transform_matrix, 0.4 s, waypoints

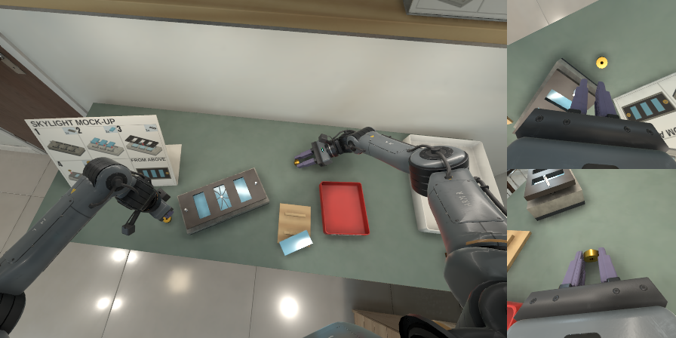R 508 -339 21, 16 82 -55, 98 -19 0, 27. L 467 196 118, 0 0 -100, 86 52 0, 18. Base. Camera 215 -21 844, 37 -14 -92, -36 -93 0
right matrix: 0.105 0.981 0.164 0.508 0.535 -0.195 0.822 -0.339 0.838 0.002 -0.545 0.021; gripper: 0.027
left matrix: -0.518 0.855 0.000 0.467 0.855 0.518 0.002 0.196 0.002 0.001 -1.000 0.118; gripper: 0.018
base: 0.000 0.000 0.000

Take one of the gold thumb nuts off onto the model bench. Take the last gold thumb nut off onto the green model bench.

right matrix: 0.121 0.981 0.153 0.508 0.598 -0.195 0.778 -0.338 0.793 -0.003 -0.610 0.032; gripper: 0.019
left matrix: -0.520 0.854 0.000 0.468 0.854 0.520 0.003 0.196 0.002 0.001 -1.000 0.119
